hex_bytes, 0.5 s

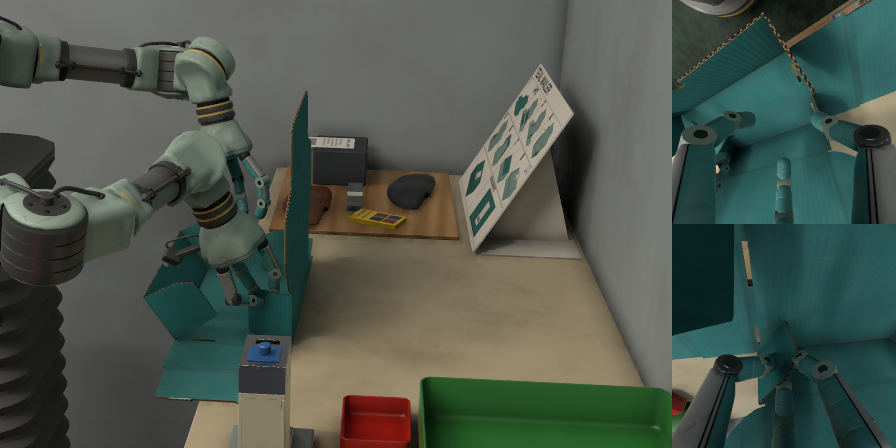R -87 649 1475, 39 90 17, 45 -35 82, 0, tips 0 -8 141, 3 3 147, -6 3 147. L -138 589 1685, 24 96 -15, 6 14 99, 70, tips 0 43 146, 38 -22 146, -36 -21 146. Base. Camera 707, 1 34 94, 100 -3 0

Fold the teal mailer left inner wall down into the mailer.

803804800800800800BD980080080080080080080080080093ACF77A59EA55C5D190C8007D28047D781F80780F80A80A800800800
